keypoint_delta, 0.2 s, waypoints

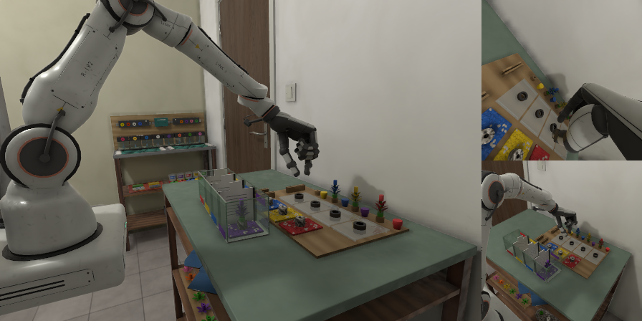R 191 203 844, 14 92 -36, 93 0 36, 6, tips 21 47 176, 22 87 179, 9 62 106, -14 57 94, -30 56 85. Base. Camera 353, -1 19 98, 100 4 0

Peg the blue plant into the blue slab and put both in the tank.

R545506525507501506498500503t500500500i500500500m500500500r500500500l500499500
